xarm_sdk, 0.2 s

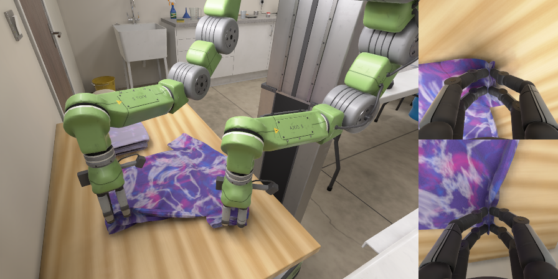R 562 -43 47, 3 15 -99, 21 96 15, 0, tips 19 -6 148, 18 9 148, -18 9 148, -18 -6 148. L 332 132 16, -1 -2 -100, 75 66 -2, 0, tips 18 9 143, 18 -6 142, -18 -7 143, -18 7 143. Base. Camera 623 379 518, -53 -63 -57, -77 64 1
right.set_servo_cartesian([561.8, -42.8, 47.4, 171.1, -0.1, 167.6])
right.set_gripper_position(0)
right.move_thumb(18.7, -6.2, 147.5)
right.move_index(18.4, 9.3, 147.9)
right.move_middle(-18.4, 8.5, 147.9)
right.move_ring(-18.4, -6.3, 147.6)
left.set_servo_cartesian([332.0, 132.2, 16.1, -178.6, 0.5, 131.5])
left.set_gripper_position(0)
left.move_thumb(18.4, 9.5, 143.5)
left.move_index(18.4, -6.3, 142.2)
left.move_middle(-18.4, -6.9, 142.9)
left.move_ring(-18.4, 7.2, 142.6)
base.move(0.0, 0.0, 0.0)

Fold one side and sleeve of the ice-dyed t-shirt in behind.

right.set_servo_cartesian([561.9, -42.9, 47.4, 171.1, -0.1, 167.6])
right.move_thumb(18.6, 24.2, 128.1)
right.move_index(18.4, -33.5, 117.4)
right.move_middle(-18.4, -34.5, 117.4)
right.move_ring(-18.4, 34.5, 117.2)
left.set_servo_cartesian([330.5, 131.5, 15.5, -178.6, 0.5, 131.4])
left.move_thumb(18.4, -12.6, 131.8)
left.move_index(18.4, 22.7, 124.7)
left.move_middle(-18.4, 23.0, 124.8)
left.move_ring(-18.4, -23.0, 124.1)
base.move(0.1, -0.1, 0.0)
